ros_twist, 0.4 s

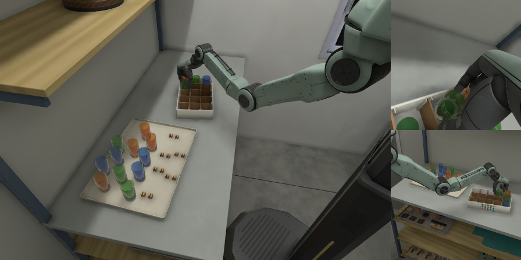R 835 -117 83, 2 1 -100, 99 -13 2, 37, tips 19 17 149, 19 94 150, 8 53 82, -13 50 73. Base. Camera -2 673 817, 50 -52 -69, -72 -70 1

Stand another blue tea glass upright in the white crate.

twist: {linear: {x: -0.041, y: 0.144, z: 0.070}, angular: {x: -0.01, y: 0.00, z: 0.05}}
gripper: {position: 0.036}
thumb: {thumb_x: 0.000, thumb_y: 0.003, thumb_z: 0.000}
index: {index_x: 0.000, index_y: 0.000, index_z: 0.000}
middle: {middle_x: 0.000, middle_y: -0.003, middle_z: 0.014}
ring: {ring_x: 0.000, ring_y: -0.003, ring_z: 0.011}
cmd_vel: {linear: {x: 0.000, y: 0.000}, angular: {z: 0.000}}
